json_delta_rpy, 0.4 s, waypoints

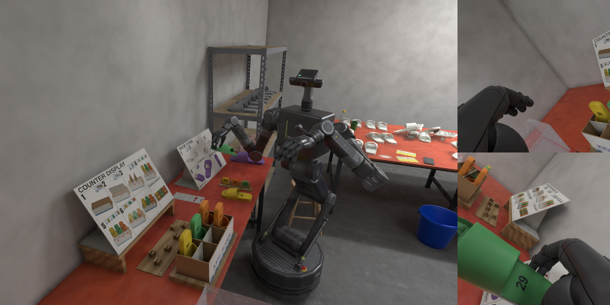R 324 -416 219, 41 5 -91, 88 24 41, 44, tips 14 18 124, 23 77 125, 6 77 125, -10 43 56, -22 42 51. L 530 254 426, 57 -6 -82, -81 9 -57, 96, tips 15 12 123, 21 -106 124, 4 -106 125, -13 -107 122, -28 -104 102. Base. Camera 1329 794 867, -62 -68 -40, -74 67 2

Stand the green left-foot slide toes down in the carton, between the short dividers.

{"right": {"position": {"x": 79.8, "y": 70.6, "z": 12.9}, "rotation": {"roll": -3.7, "pitch": 2.0, "yaw": 3.7}, "grip": 0.31, "thumb": {"thumb_x": 2.2, "thumb_y": 26.8, "thumb_z": -6.9}, "index": {"index_x": -1.2, "index_y": -14.3, "index_z": -2.7}, "middle": {"middle_x": -0.7, "middle_y": -13.6, "middle_z": -3.5}, "ring": {"ring_x": -0.1, "ring_y": 0.2, "ring_z": -0.1}, "little": {"little_x": 0.4, "little_y": 0.0, "little_z": -0.1}}, "left": {"position": {"x": 0.9, "y": 0.5, "z": -0.5}, "rotation": {"roll": -0.1, "pitch": 0.0, "yaw": 0.0}}}
